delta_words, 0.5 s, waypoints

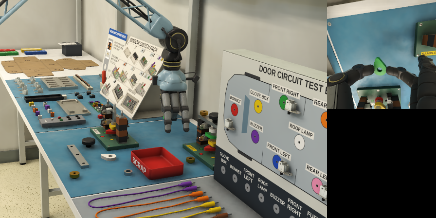R 39 493 1570, 0 100 4, 26 4 -96, 28, tips 0 -30 158, 30 104 172, 0 21 159, -30 94 176. Base. Camera 564, 1 28 96, 100 -4 0

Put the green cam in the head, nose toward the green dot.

R left 86 up 36 near 21 tipaway 2 ccw 54 tipleft 3 close 15t500516492i500496502m500478489r500500500 B500500500
